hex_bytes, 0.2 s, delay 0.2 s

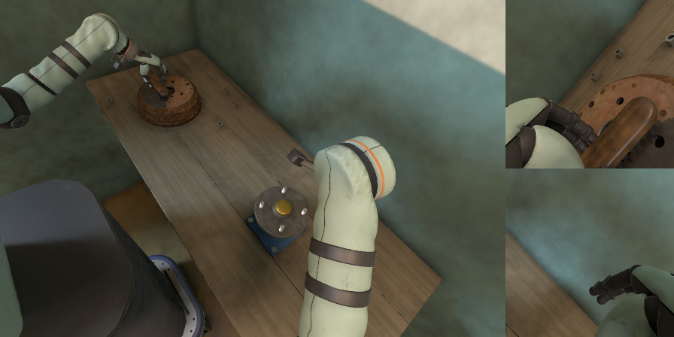R 207 408 231, 0 100 0, 79 0 62, 81, tips 13 -10 103, 18 89 104, 3 90 105. L -264 536 693, 0 100 0, -82 0 -57, 23, tips 17 -22 104, 18 -58 105, 4 -58 105. Base. Camera 632, 8 82 57, 100 -10 0

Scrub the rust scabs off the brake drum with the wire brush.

800800800800800800000800800800800800800800800800800800800800800800E6A800800800800800800800800800800800800
